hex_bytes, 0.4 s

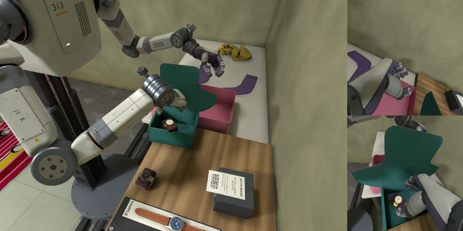R -20 497 606, -23 93 28, 76 0 65, 65, tips 15 7 124, 21 87 125, 4 87 125, -12 88 122, -27 82 111. L 183 420 750, 24 58 -78, -96 0 -29, 34, tips 15 -22 124, 21 -71 126, 4 -71 125, -12 -72 122, -27 -73 109. Base. Camera 1443, 0 66 75, 100 -1 0

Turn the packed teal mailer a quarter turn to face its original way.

76E6B38329257224D28377FF84D7FB8007B47FF8007CE7FB80079B7FF8007EC800800800800800800800A55800800800800800800800800800800800800800800800800800800
